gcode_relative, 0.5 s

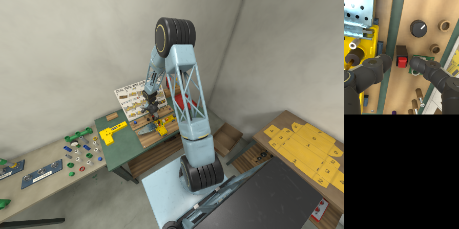R 661 -24 56, 7 1 -100, 98 19 7, 26, tips 0 -27 176, 30 124 157, 0 22 177, -30 124 157. Base. Camera 6 164 876, 55 -32 -77, -51 -86 0

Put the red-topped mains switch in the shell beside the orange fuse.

G91 G1 X0.2 Y-0.6 Z-4.7 A0.0 B0.0 C0.0 S17.5
M100 (thumb) 0.0 4.4 0.0
M100 (index) 0.0 1.7 -1.9
M100 (middle) 0.0 -3.2 1.1
M100 (ring) 0.0 1.0 -0.9
